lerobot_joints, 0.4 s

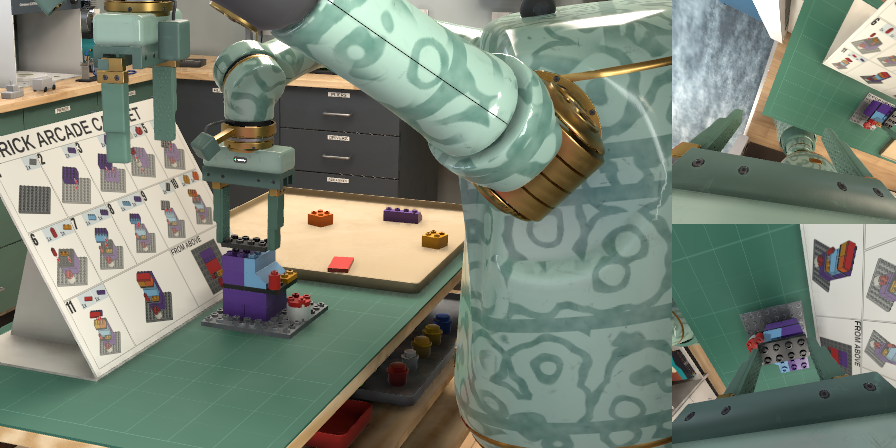R joints 110 37 -103 114 -115 98 -34, 445 -139 115, 2 -1 -100, 98 -18 2, 63. L joints 142 44 -110 104 160 -116 94, 446 216 306, 0 0 -100, 0 -100 0, 110. Torso joints 291. Base. Camera 51 1220 499, 19 -95 -25, -98 -20 1
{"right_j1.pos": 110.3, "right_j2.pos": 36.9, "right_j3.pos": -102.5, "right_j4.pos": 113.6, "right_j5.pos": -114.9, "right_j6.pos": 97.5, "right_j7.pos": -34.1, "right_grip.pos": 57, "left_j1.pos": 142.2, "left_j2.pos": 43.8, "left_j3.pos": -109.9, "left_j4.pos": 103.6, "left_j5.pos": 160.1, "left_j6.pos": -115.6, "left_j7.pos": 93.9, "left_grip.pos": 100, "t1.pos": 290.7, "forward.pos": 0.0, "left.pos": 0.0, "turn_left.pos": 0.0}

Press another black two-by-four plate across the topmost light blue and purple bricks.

{"right_j1.pos": 109.8, "right_j2.pos": 37.2, "right_j3.pos": -102.8, "right_j4.pos": 114.0, "right_j5.pos": -115.4, "right_j6.pos": 97.0, "right_j7.pos": -33.7, "right_grip.pos": 48, "left_j1.pos": 142.2, "left_j2.pos": 43.9, "left_j3.pos": -109.9, "left_j4.pos": 103.6, "left_j5.pos": 160.1, "left_j6.pos": -115.6, "left_j7.pos": 93.9, "left_grip.pos": 100, "t1.pos": 290.7, "forward.pos": 0.1, "left.pos": 0.1, "turn_left.pos": 0.0}
